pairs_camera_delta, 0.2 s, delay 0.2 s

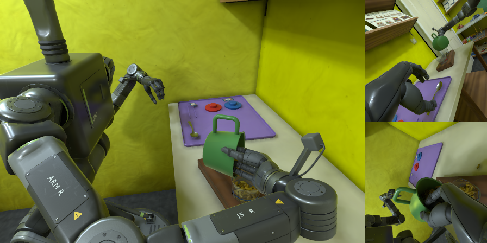R 117 74 513, -77 -28 57, 58 5 81, 0, tips 15 38 124, 21 52 126, 5 49 124, -12 50 121, -28 59 109. L -122 -109 985, 45 89 3, -51 23 83, 52, tips 15 -13 125, 24 -80 125, 6 -80 125, -10 -40 66, -21 -39 60. Base. Camera 541, -8 -86 -50

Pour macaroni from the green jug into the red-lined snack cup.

R: position x=+22 y=+5 z=-12 rotation rx=+0.9 ry=-0.7 rz=+1.1 grip=+1 thumb thumb_x=+2 thumb_y=+29 thumb_z=-13 index index_x=-2 index_y=-22 index_z=-12 middle middle_x=+0 middle_y=-3 middle_z=-1 ring ring_x=+0 ring_y=-3 ring_z=-1 little little_x=+0 little_y=+0 little_z=+0 | L: position x=+0 y=+0 z=+0 rotation rx=-0.1 ry=+0.0 rz=+0.0 grip=+1 thumb thumb_x=+0 thumb_y=+0 thumb_z=+0 index index_x=+0 index_y=+1 index_z=+0 middle middle_x=+0 middle_y=+0 middle_z=+0 ring ring_x=+1 ring_y=+0 ring_z=+0 little little_x=+1 little_y=+0 little_z=+0 | base forward=+0 left=+0 turn_left=+0.0
